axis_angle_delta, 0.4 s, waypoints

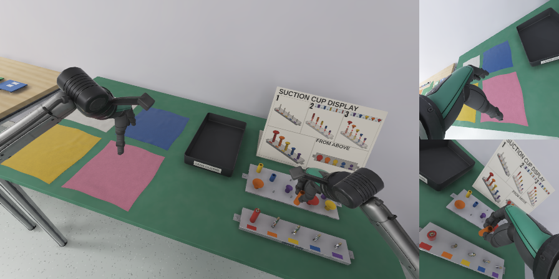R 503 -316 140, 1 0 -100, 95 -32 1, 8, tips 15 36 124, 24 58 125, 6 59 125, -10 43 56, -22 42 51. L 623 192 228, 0 0 -100, -100 -1 0, 96, tips 15 12 123, 21 -106 124, 4 -106 125, -13 -107 122, -28 -104 102. Base. Camera 191 21 619, 74 -11 -67, -4 -99 11

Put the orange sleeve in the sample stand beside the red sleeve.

right position: -3.6 5.8 -1.4; rotation: 0.52 0.85 0.11 0.4; gripper: 0.0; thumb: 0.4 2.2 -0.9; index: -0.2 -1.1 -0.4; middle: 0.0 -1.2 -0.6; ring: 0.0 0.0 0.0; little: 0.0 0.0 0.0
left position: 0.0 0.0 0.0
